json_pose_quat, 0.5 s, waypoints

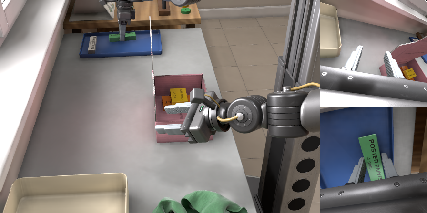R 432 -554 22, 16 0 -99, 4 -100 0, 36. L 345 267 193, 76 -53 -38, -47 -85 25, 50. Base. Camera 429 1035 775, -8 -81 -58, -99 11 -3
{"right": {"position": [0.432, -0.554, 0.022], "rotation": [0.000, -0.997, -0.021, -0.078], "gripper": 0.036}, "left": {"position": [0.345, 0.267, 0.193], "rotation": [0.239, 0.820, -0.138, 0.501], "gripper": 0.050}, "base": [0.000, 0.000, 0.000]}

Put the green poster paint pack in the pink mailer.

{"right": {"position": [0.431, -0.553, 0.036], "rotation": [0.001, -0.997, -0.020, -0.080], "gripper": 0.030}}
